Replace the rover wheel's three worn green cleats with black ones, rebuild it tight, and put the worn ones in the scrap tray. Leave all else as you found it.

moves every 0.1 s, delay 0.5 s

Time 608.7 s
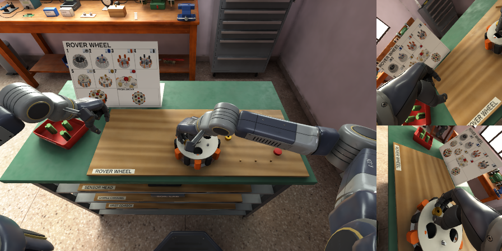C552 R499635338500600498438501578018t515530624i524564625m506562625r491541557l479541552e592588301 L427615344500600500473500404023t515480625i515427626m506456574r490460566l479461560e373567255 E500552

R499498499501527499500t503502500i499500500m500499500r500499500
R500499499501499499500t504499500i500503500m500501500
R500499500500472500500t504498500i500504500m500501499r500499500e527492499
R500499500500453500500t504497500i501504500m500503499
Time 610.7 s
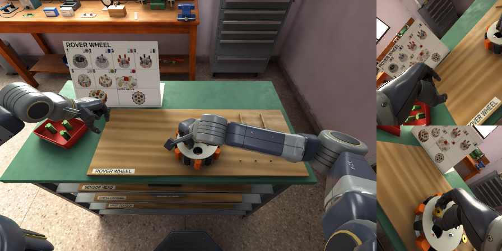C552 R499635338500600499459501591020t515528624i523563625m506563625r490540563l479539557e588591302 L427615344500600500473500404023t515480625i515427626m507456574r490460566l479461560e373567255 E500552

R502499499500521499500t507525491i498490497m499486494l500501498
R503499499501508499500t509525491m499485494
R503499499501502500500
R503499499500501500500t511526491r499501499l500501499
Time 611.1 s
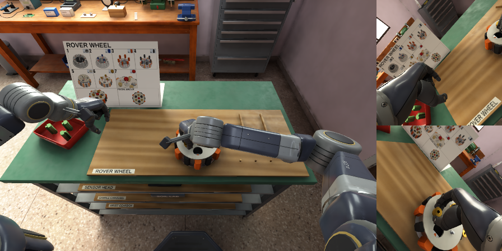C552 R499635338500600499473501596018t514529624i524562625m506563625r490540560l479540554e584592303 L427615344500600500473500404023t515480625i515427626m506456574r490460566l479461560e373567255 E500552

hold
R503500499500508500500
R504500499500520500500t511525491m498484493r500502499
R504500499499526500500
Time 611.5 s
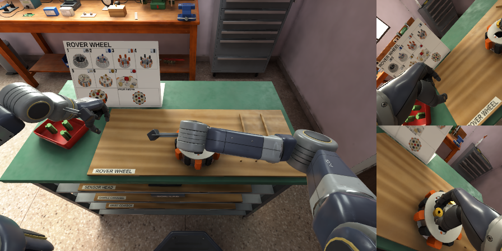C552 R499635338500600500503500600017t510530623i523560624m507564625r490541557l479541552e577595305 L427615344500600500473500404023t515480625i515427626m506456574r490460566l479461560e374567255 E500552

R503500499499528499500e472504505
R503499499500520499500t512524491
R504499499500509500500
Rt514524492m500486494
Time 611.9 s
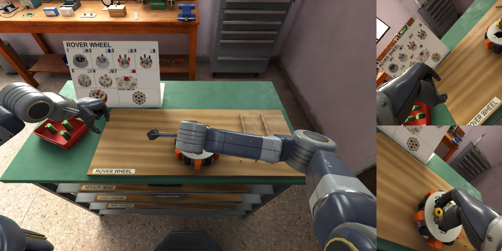C552 R499635338499600500508500600017t511530624i524560625m507564625r490542556l478542551e575595306 L427615344500600500473500404023t515480625i515427626m507456574r490460566l479461560e374566255 E500552

hold
R502499499500500500500t515523492i497492497
hold
hold
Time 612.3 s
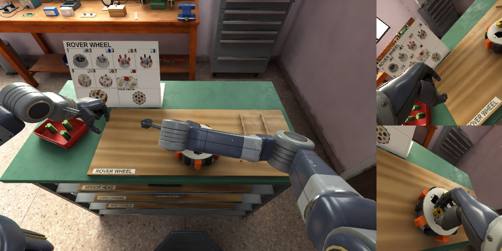C552 R499635338500600500542500591016t510531623i524560624m506564625r490543556l478542551e565597307 L427615344500600500473500404023t515480625i515427626m507456574r490460566l479461560e374566255 E500552

hold
hold
R501499499500500500500t515524491
hold
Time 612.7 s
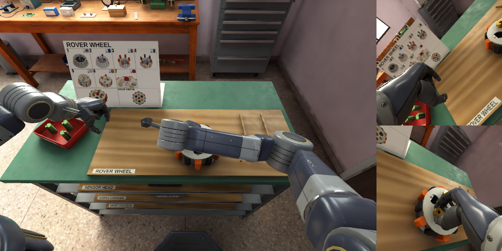C552 R499635338499600500543500590017t511530624i524560625m507564625r490543556l478542551e565598307 L427615344500600500473500404023t515480625i515427626m507456574r490460566l479461560e374566255 E500552

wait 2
R503500499500494500500t509515496i498495498m499491496
R504500499500488499500t502503500i500499500m500498500
R504500499500492499500t499499500i500501500m500501500
Rt499498500i500502500m501503500
R502500499t499497500i500503500m500504500
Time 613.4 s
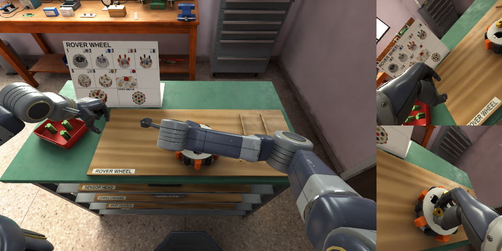C552 R499635338499600500542500591017t513530624i524560625m507564625r490543556l478542551e565598307 L427615344500600500473500404023t515480625i515427626m507456574r490460566l479461560e373567255 E500552

Rt499495500i500506500m500506500r500499501l500499501
Rt500495500i499507500r500499502
Rt501497500i499505500r500498506l500498505
R500499498t501500500r500499504l501499504
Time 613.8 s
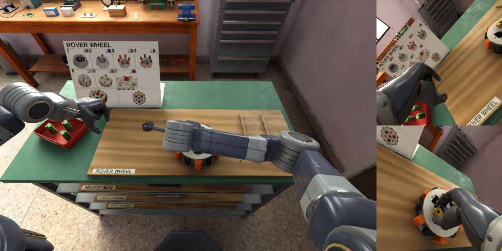C552 R499635338500600500531500595020t514528625i525562625m506564626r490543556l478542551e568597307 L427615344500600500473500404023t515480625i515427626m507456574r490460566l479461560e374567255 E500552

R501494499t501501500r500499506l501498504
R502487499500499501500t501499500i500502500m500502500r500499505l501499503
R510484503500491500500
R522484508500480500500m500501500l500500502e539487495
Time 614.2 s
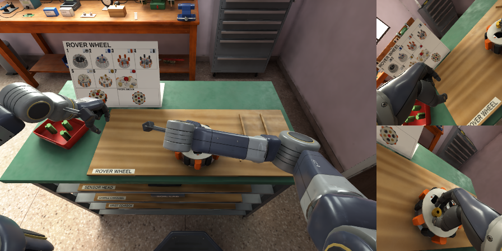C552 R499635338500600500531500595030t513523625i524568625m506570626r490542557l478541552e568597307 L427615344500600500473500404023t515480625i515427626m507456574r490460566l479461560e373567255 E500552

R535490513500468500500r500500501e563486481
R544496516499459500500l500500501e573487466
R545499516499458501500e568483460
R541499515500461501500e554477464
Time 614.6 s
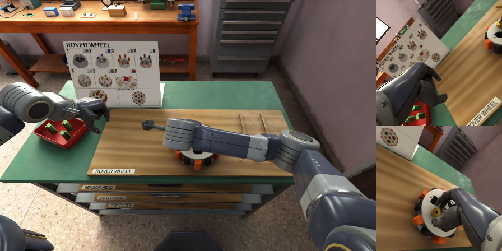C552 R500632338500600500531500595033t515523624i524570625m506571626r490541564l479539557e568596307 L427615344500600500473500404023t515480625i515427626m506456574r490460566l479461560e373567255 E500552

R537500514500464501500l500501501e540477470
R535503514500467501500
R534506514500469501500
R531514512501471501500
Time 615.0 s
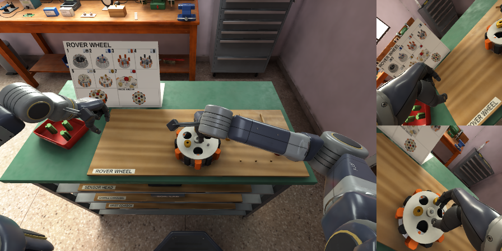C552 R513628344501600499486501599035t515522624i524572625m506572626r490540566l479538559e592591299 L427615344500600500473500404023t515480625i515427626m507456574r490460566l479461560e373567255 E500552

R527527510501475501500
R519531507501481500500
R511523504501488500500
R506512501500493500500
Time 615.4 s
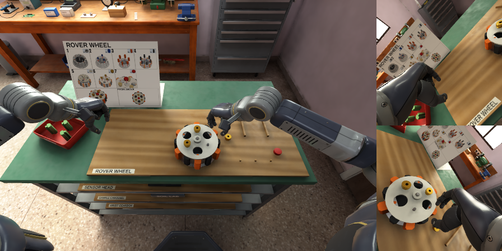C552 R530629350501600499436502577035t515522624i524572625m506572626r490540566l478539560e610582286 L426615344500600500473500404023t515480625i515427626m507456574r490460566l479461560e373567255 E500552

R503505500
hold
hold
hold
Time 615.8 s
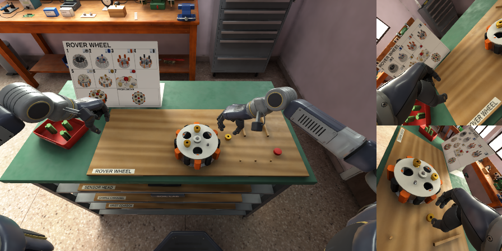C552 R541639355500600500412500548035t515522624i524572625m506572626r490540566l478539560e610586283 L426615344500600500473500404023t515480625i515427626m507456574r490460566l479461560e373567255 E500552

R500504499t500503499m500498499
R500509498t500508499i500498500m500496499r500500499l501500498e499501501
R500513498t500502500i500499500m500499500r499500500l501500500
R501513499t500506499i500497499m500497499r500500499l500500499
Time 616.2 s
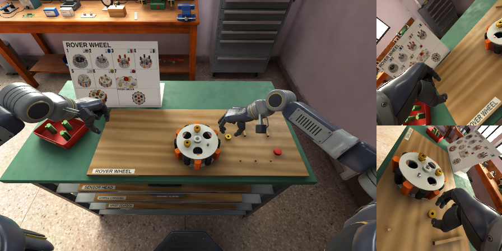C552 R543642356500600499410500543035t515522624i524572625m506572626r490540566l478539560e609588283 L427615344500600500473500404023t515480625i515427626m507456574r490460566l479461560e373567255 E500552

R501512498t500496500i500500501m500501500r500500501l500500501
R501509499t500502500i500497500m500497500
Ri500491501m500497501
R499501499i500495500
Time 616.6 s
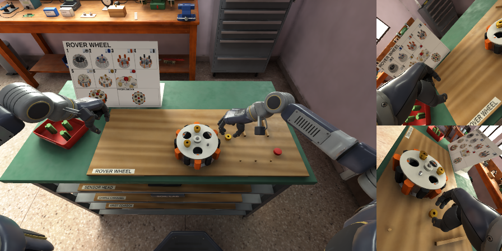C552 R543645356500600499410500543029t515526624i524571625m506570625r490540565l479539559e609589283 L427615344500600500473500404023t515480625i515427626m507456574r490460566l479461560e373567255 E500552

Rt500503500m500496500
R500500499t500498500i500502499m500495500
Rt500501500i500497500m500499500
Rt501508498i499493498m500497498r500500498l500500498
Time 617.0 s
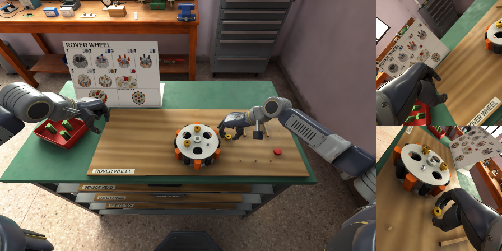C552 R543650356500600499410500543027t515526624i524569625m506568625r490540566l479539560e608591282 L426615344500600500473500404023t515480625i515427626m507456574r490460566l479461560e373566255 E500552

Rt501513497i499491498m500496497r500500497
Rt501507499i499496499m500498499l501500497
Rt501508498i499495499m500498499r500500497
Rt501510497m500497499r500500497l501501497
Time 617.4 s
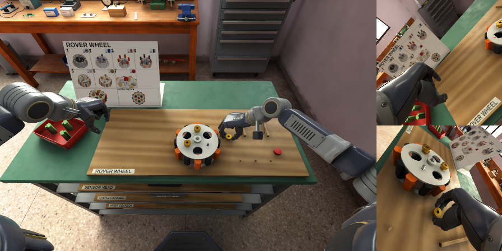C552 R543650356500600500410500543023t515527624i524566625m506564626r490540566l479539560e608591282 L426615344500600500473500404023t515480625i515427626m506456574r490460566l479461560e373566255 E500552

R500498499t501511497i499493498m500496499
R500493499t501512497i499491498m500495499r500500497l500500498
R500485499m499494498l500500498
R501471499t502513497r500501497l500500498
